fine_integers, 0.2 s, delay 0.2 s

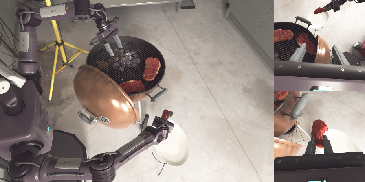R 755 -56 721, 42 60 -68, 79 -61 -5, 18. L 530 255 1028, 35 -45 -82, -71 -70 8, 70. Camera 361 -524 1788, 22 53 -82, 96 -27 9
75479,-5584,72103,-23146,-11028,-9786,1816,53003,25451,102806,25466,-10218,7469,7000

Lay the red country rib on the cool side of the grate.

71191,-271,78504,-20501,-13437,-8722,1574,53992,24803,99751,23991,-11244,8310,7000
